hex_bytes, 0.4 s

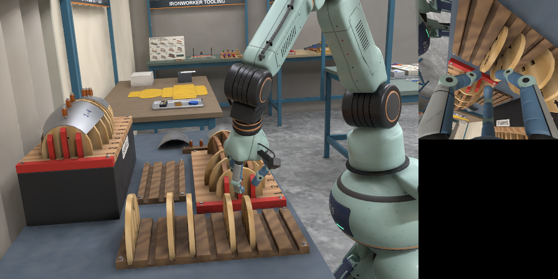R 63 371 923, -2 93 36, -100 0 -6, 29, tips 0 -23 147, 20 12 147, -19 11 146. Base. Camera 517, -1 28 96, 100 5 0

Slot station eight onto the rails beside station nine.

8A17F68FE7F88037CCCAA800800800800800800800800800800800800
